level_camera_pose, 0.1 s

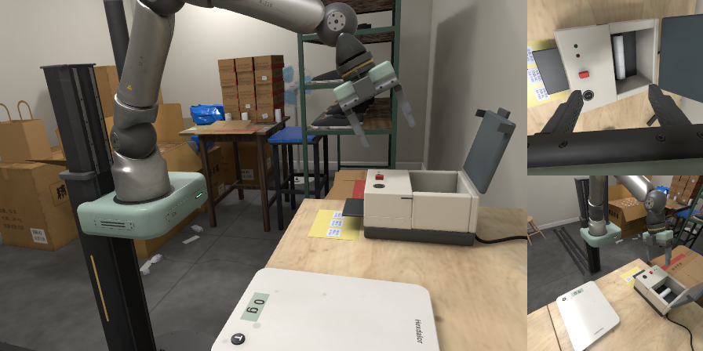R 229 142 678, 40 90 -17, 85 -43 -30, 80. Camera 341, -2 30 95, 100 8 0
R557536419540590483585457470080

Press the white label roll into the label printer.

done
